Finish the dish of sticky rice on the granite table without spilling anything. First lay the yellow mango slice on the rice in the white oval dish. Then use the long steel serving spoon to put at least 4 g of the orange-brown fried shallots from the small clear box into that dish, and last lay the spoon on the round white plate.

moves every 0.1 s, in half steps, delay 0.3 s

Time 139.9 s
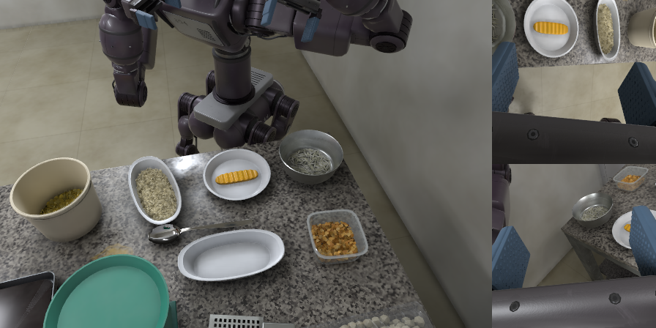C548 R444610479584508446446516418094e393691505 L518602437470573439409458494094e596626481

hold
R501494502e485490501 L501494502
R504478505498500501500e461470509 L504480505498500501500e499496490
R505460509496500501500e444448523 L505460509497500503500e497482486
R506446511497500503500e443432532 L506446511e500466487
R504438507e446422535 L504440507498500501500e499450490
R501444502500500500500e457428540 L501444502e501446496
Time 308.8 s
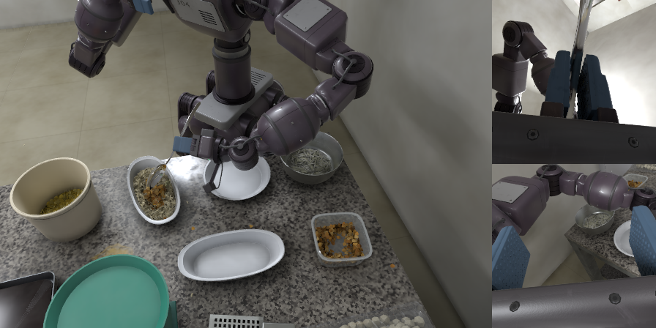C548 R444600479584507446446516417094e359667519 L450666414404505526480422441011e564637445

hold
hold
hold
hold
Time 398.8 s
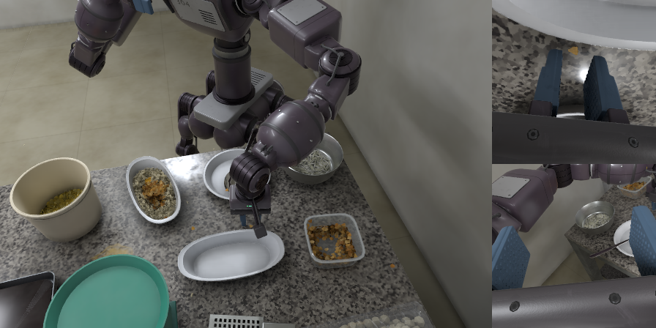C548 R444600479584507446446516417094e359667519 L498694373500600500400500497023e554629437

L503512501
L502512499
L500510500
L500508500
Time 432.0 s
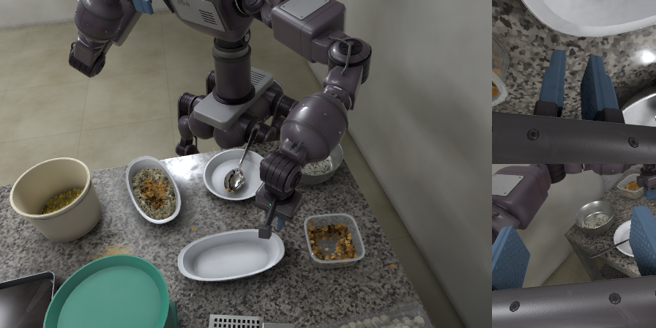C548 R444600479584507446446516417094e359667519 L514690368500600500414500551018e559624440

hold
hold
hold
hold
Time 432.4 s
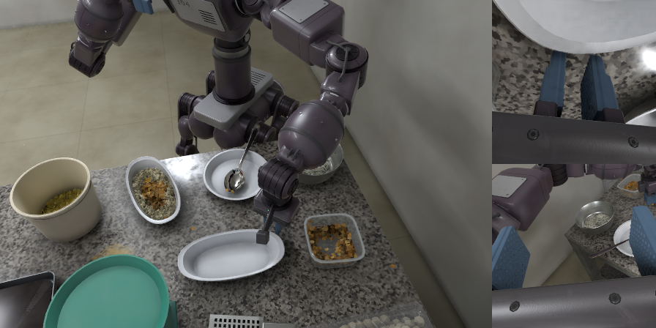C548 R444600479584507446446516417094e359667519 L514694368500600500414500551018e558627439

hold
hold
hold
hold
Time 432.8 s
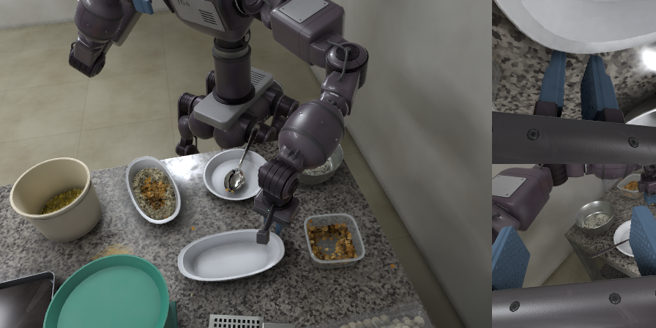C548 R444600479584507446446516417094e359667519 L514694368500600500414500551018e558627439

L502512499
L502524499
L500532500500502500500
L500526500
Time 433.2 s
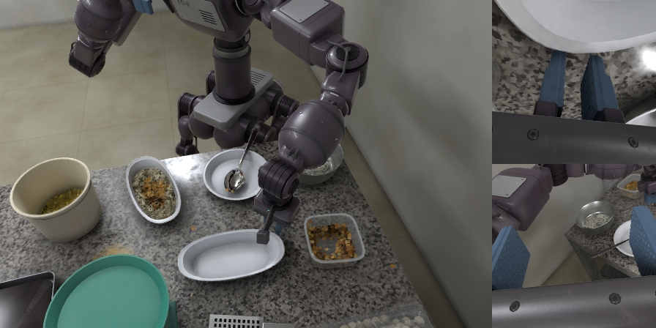C548 R444600479584507446446516417094e359667519 L514694368500600500414500551018e558627439

L500518500
L500512500
hold
hold
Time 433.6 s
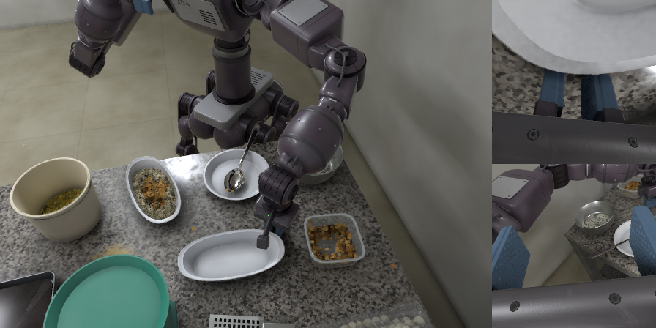C548 R444600479584507446446516417094e359667519 L514699368500600500414500552018e557630439

L500504500500500500490
hold
hold
hold
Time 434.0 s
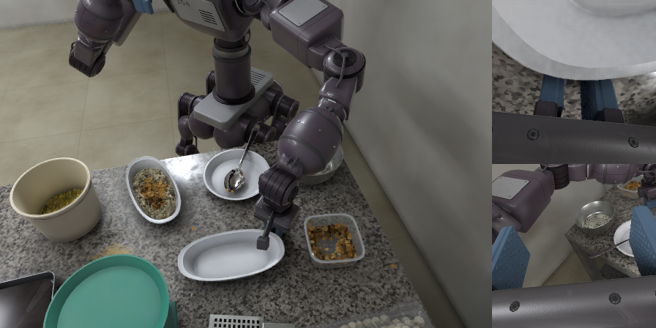C548 R444600479584507446446516417094e359667519 L514700368500600500414500552018e557630439

hold
hold
hold
hold
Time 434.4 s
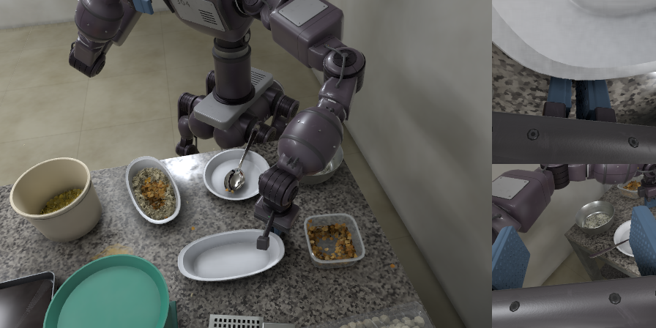C548 R444600479584507446446517417094e359667519 L514700368500600500414500552006e557631439

hold
hold
L500500500
L500494500
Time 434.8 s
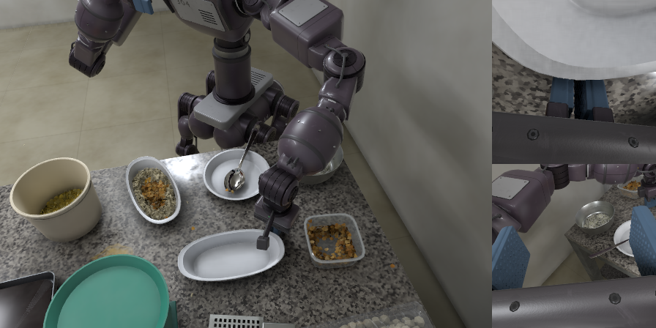C548 R444600479584507446446516417094e359667519 L514700368500600500414500552006e557631439

L500482500
L500468500
L500456500
L500448500
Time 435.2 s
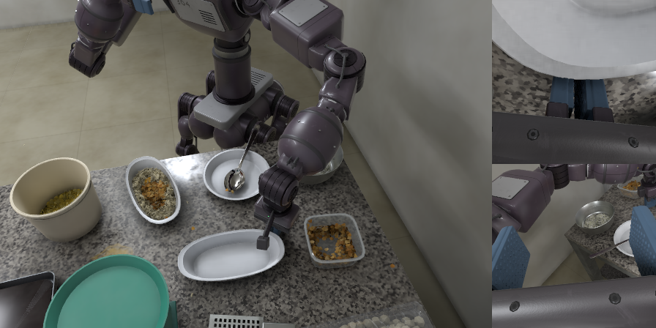C548 R444600479584507446446517417094e359667519 L514699368500600500414500552006e557630439

L501446497
L500454500
L500470500
hold
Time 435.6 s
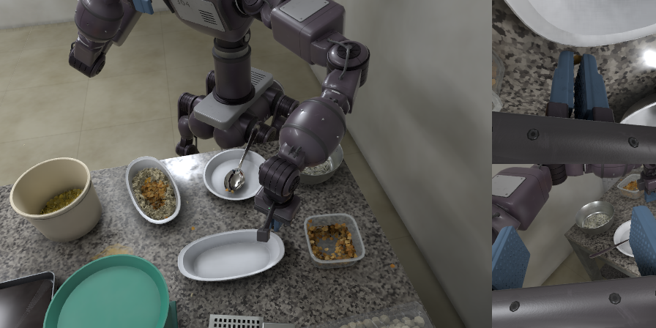C548 R444600479584507446446516417094e359667519 L514690368500600500414500552006e559626439

L500498500
hold
hold
hold
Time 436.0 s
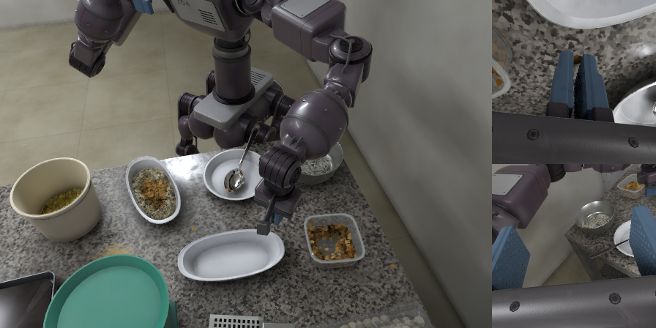C548 R444600479584507446446516417094e359667519 L514685368500600500414500552006e559623440

hold
hold
hold
hold
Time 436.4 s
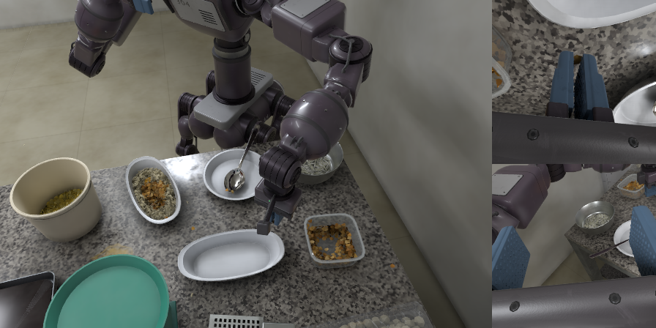C548 R444600479584507446446516417094e359667519 L514685368500600500414500552006e559623440

hold
hold
hold
hold
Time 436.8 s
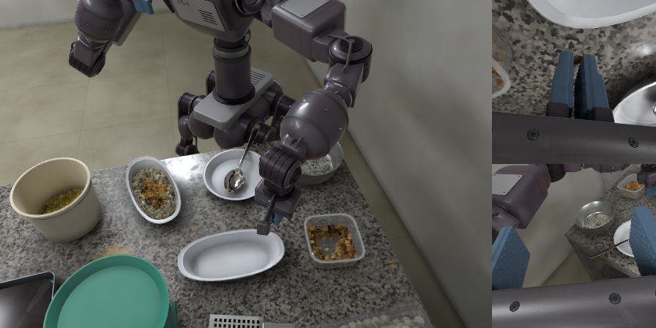C548 R444600479584507446446516417094e359667519 L514685368500600500414500552006e559623440

hold
hold
hold
hold
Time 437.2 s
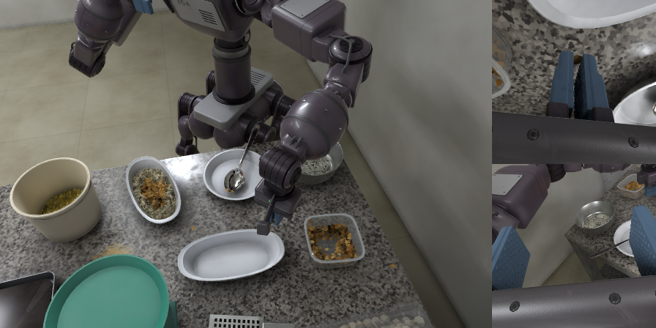C548 R444600479584507446446516417094e359667519 L514685368500600500414500552006e559623440

hold
hold
hold
hold
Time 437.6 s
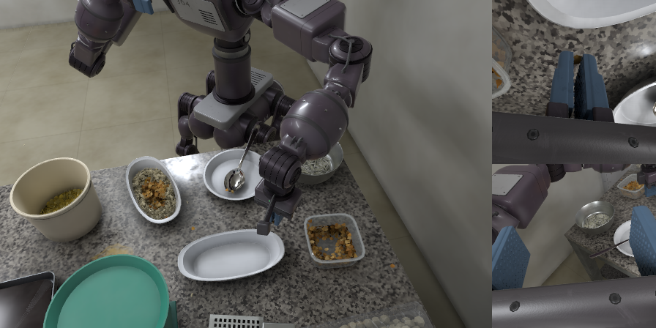C548 R444600479584507446446516417094e359667519 L514685368500600500414500552006e559623440

hold
hold
hold
hold
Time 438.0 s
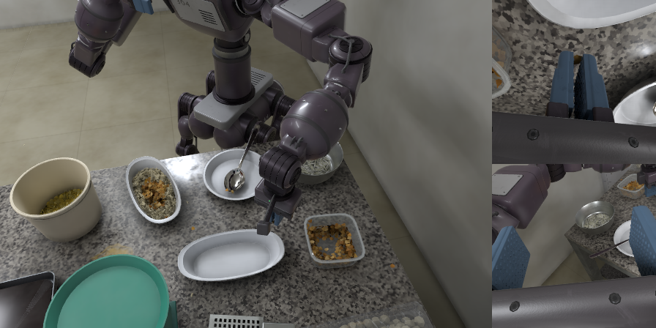C548 R444600479584507446446516417094e359667519 L514685368500600500414500552006e559623440

hold
hold
hold
hold
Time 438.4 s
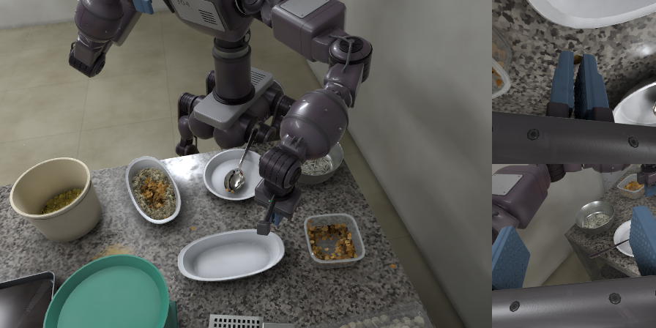C548 R444600479584507446446516417094e359667519 L514685368500600500414500552006e559623440

hold
hold
hold
hold
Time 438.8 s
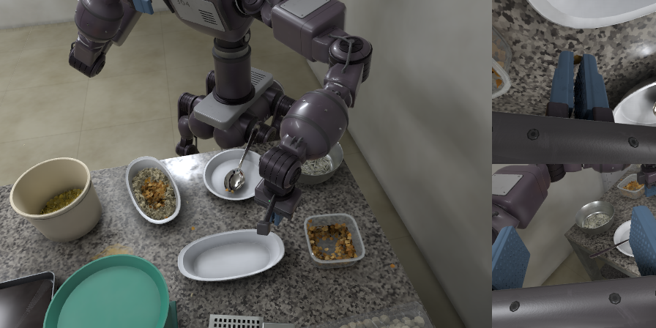C548 R444600479584507446446516417094e359667519 L514685368500600500414500552006e559623440

hold
hold
hold
hold
